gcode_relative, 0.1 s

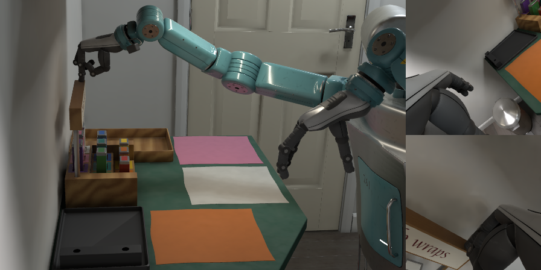R 795 -403 1050, 33 -12 -94, 87 -34 35, 0, tips 21 44 80, 17 50 125, 6 44 75. L 415 223 1044, 0 0 -100, -100 0 0, 96, tips 15 12 123, 21 -106 124, 4 -106 125. Base. Camera 797 1111 1416, -19 -93 -32, -98 19 4

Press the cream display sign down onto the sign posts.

G4 P0
